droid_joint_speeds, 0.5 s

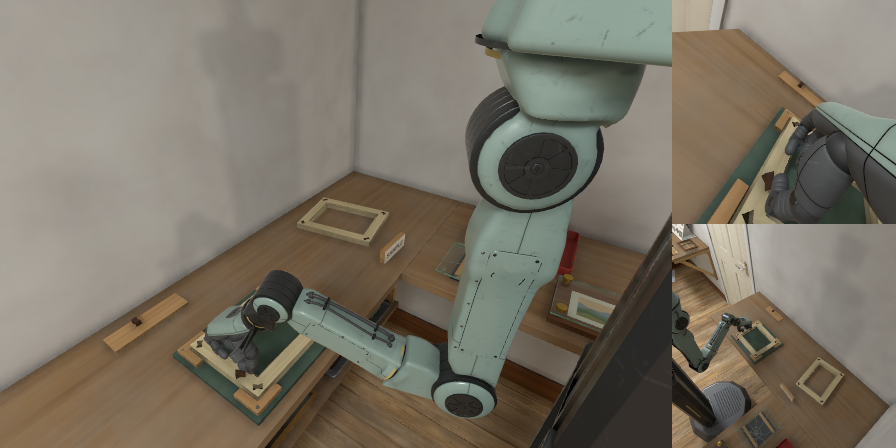R joints -29 -7 123 -9 -80 16, 462 202 55, -2 2 -100, 98 22 -2, 18, tips 22 31 129, 23 82 130, 8 52 89, -13 48 80. Torso joints 728. Base. Camera -26 414 720, 57 -62 -54, -73 -68 1

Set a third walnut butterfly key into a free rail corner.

[-0.44, -0.08, 0.02, -0.79, -0.29, 1.44, 0.85, 0.000, 0.000, 0.000, 0.000, 0.000, 0.000, 0.000, 0.000, 0.000, 0.000, 0.000, 0.000, 0.000, 0.000, 0.000, 0.000]
